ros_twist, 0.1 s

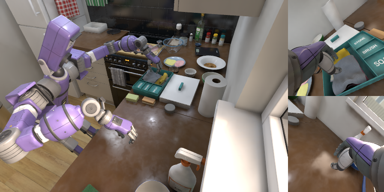R 587 -211 133, 9 1 -100, 99 9 9, 28, tips 15 25 124, 21 69 125, 4 69 125, -13 69 121. L 561 392 101, 1 0 -100, -98 21 -2, 34, tips 15 -22 125, 21 -71 125, 4 -71 126, -12 -71 122. Base. Camera 812 -594 754, -25 71 -66, 96 29 -5

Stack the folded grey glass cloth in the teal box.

right_twist: {linear: {x: 0.000, y: 0.000, z: 0.000}, angular: {x: 0.00, y: 0.00, z: 0.00}}
right_gripper: {position: 0.029}
right_thumb: {thumb_x: 0.000, thumb_y: 0.000, thumb_z: 0.000}
right_index: {index_x: 0.000, index_y: 0.000, index_z: 0.000}
right_middle: {middle_x: 0.000, middle_y: 0.000, middle_z: 0.000}
right_ring: {ring_x: 0.000, ring_y: 0.000, ring_z: 0.000}
left_twist: {linear: {x: 0.000, y: 0.000, z: 0.000}, angular: {x: 0.00, y: 0.00, z: 0.00}}
left_gripper: {position: 0.034}
left_thumb: {thumb_x: 0.000, thumb_y: 0.000, thumb_z: 0.000}
left_index: {index_x: 0.000, index_y: 0.000, index_z: 0.000}
left_middle: {middle_x: 0.000, middle_y: 0.000, middle_z: 0.000}
left_ring: {ring_x: 0.000, ring_y: 0.000, ring_z: 0.000}
cmd_vel: {linear: {x: 0.000, y: 0.000}, angular: {z: 0.00}}
